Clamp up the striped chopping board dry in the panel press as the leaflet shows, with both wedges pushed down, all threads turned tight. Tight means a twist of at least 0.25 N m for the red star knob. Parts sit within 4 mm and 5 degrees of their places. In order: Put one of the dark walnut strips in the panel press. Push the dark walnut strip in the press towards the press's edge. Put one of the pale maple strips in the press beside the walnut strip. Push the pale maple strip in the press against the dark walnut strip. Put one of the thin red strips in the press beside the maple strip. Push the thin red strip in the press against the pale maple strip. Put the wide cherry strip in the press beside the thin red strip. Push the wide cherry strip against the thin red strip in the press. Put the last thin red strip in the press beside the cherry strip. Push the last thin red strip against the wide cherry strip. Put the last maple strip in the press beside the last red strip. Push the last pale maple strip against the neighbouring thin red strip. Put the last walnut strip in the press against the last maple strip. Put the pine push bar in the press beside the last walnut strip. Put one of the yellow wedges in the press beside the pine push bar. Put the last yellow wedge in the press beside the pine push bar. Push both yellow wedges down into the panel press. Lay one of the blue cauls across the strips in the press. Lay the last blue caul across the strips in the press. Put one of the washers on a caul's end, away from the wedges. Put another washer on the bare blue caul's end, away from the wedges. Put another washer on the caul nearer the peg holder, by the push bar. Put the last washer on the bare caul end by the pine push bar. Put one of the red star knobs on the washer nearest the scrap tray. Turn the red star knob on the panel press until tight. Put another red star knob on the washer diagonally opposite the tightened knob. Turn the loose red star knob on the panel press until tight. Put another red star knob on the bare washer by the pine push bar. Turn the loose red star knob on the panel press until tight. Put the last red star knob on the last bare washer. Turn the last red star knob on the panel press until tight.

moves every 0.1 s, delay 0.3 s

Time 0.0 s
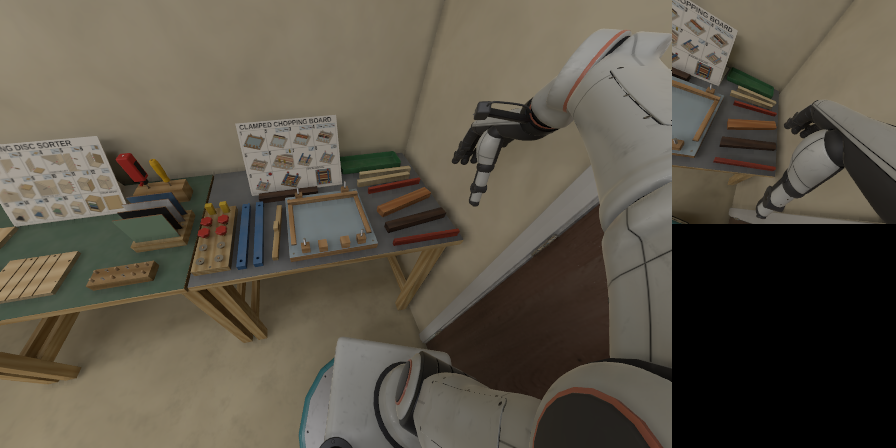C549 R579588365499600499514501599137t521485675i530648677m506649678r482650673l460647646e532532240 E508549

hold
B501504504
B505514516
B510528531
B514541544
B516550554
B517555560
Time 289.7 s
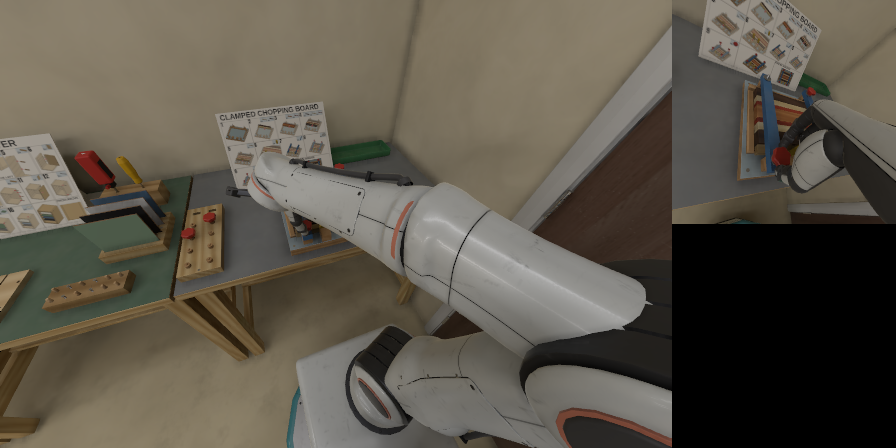C546 R474622364500600501517499599015t513542676i523591677m509564588r485561579l469560572e540534254 E481547

R500500500t515527492i503479494
Rt503506499i500495499
Rt500499500i500501500
Rt500499500i500501500
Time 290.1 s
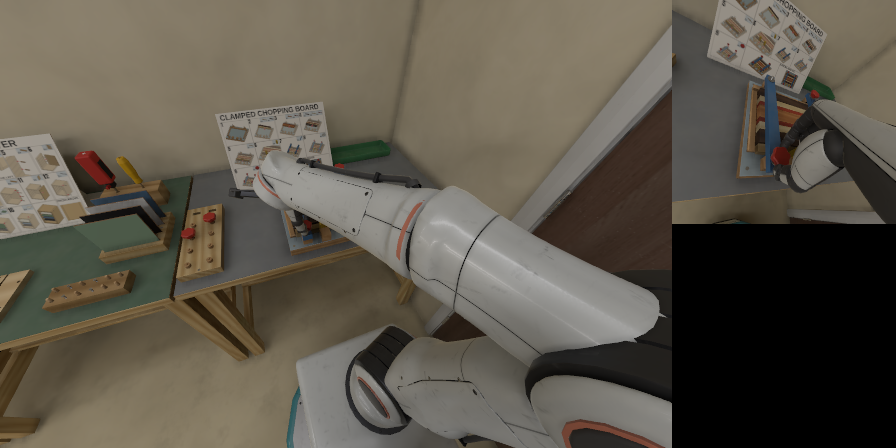C546 R474622364499600500514500599016t516541676i521592677m509564588r485561579l469560572e540534254 E481547

Rt501499500i500502500
Rt501498500i500502500
Rt503493500i500506500m500499504r500499502l500499502
Rt506493500i500506500m500499508r500500505l501496504
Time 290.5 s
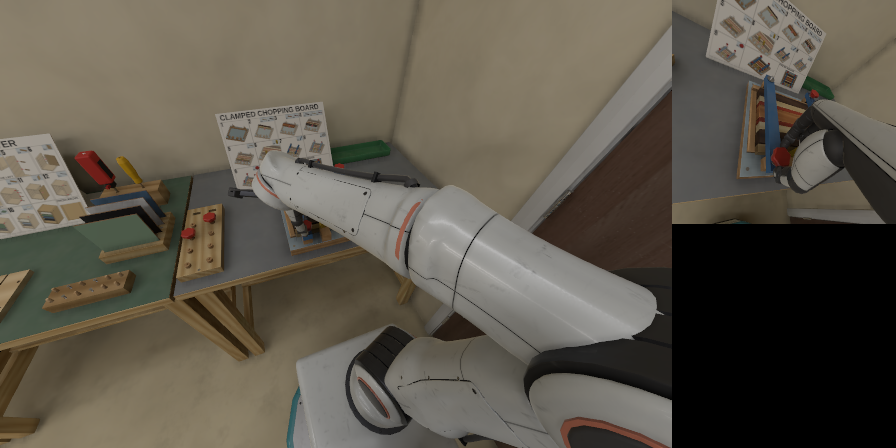C546 R474622364499600500515500599019t514539676i521594678m509564588r485561579l469560572e540534254 E481547

Rt505496500i500504500m500499508r500498506l500498506
Rt504500500i500500501m500500509r500497510l502497505
R500496500i500498500m500500508l501499507
R498487500500499500500i500498500m500500503r500501504l501499506
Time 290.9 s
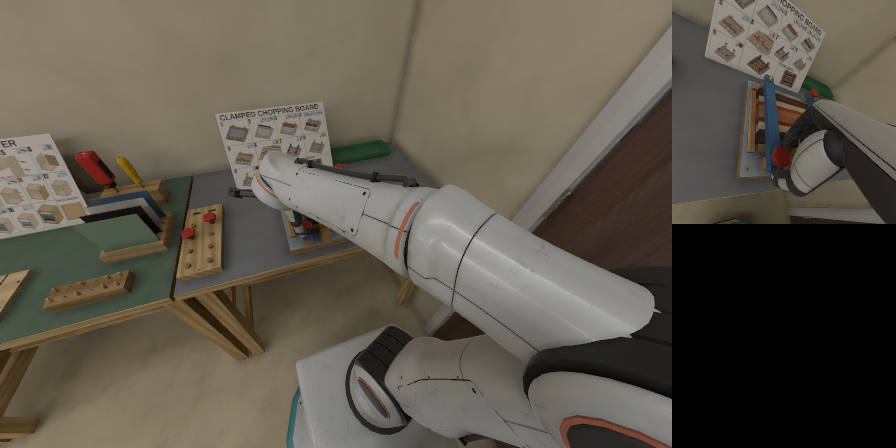C546 R474622364499600500516500599028t518532676i521600678m509563594r486561583l469557575e540534254 E481547

R490481500500496500500t501499501i500501500m499500503r500500503l500501504
R472487501500490500500i500501500m499500503l501500502
R456498502500485500500m500500503
R448504503500483500500m500499502r500499501l501500501
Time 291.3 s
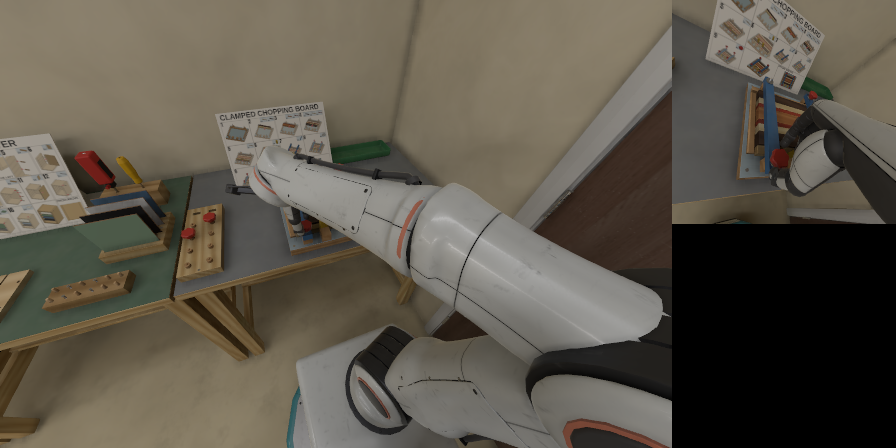C546 R473619364499600501515500599027t521533676i521599678m509563602r486559591l469555583e540534254 E481547

R447505503500482501500
R447505503500482501500
R446504502500482502500
R447504502500482502500
